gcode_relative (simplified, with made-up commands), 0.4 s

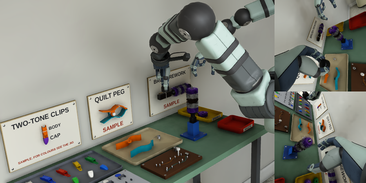R 492 -72 262, 0 -1 -100, 69 72 0, 58, tips 12 4 105, 20 74 106, 5 74 106, -9 34 56. L 466 183 273, 1 -1 -100, -73 69 -1, 22, tips 13 -22 104, 20 -56 105, 5 -57 105, -8 -35 47. Base. Camera -406 1071 641, 72 -62 -29, -67 -74 -8

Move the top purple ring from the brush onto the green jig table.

T1 G91 G1 X12.8 Y56.9 Z-6.3 A0.1 B-0.1 C-5.6 S58.3
T2 G91 G1 X-0.9 Y2.1 Z-0.1 A-0.2 B0.0 C-0.6 S7.4
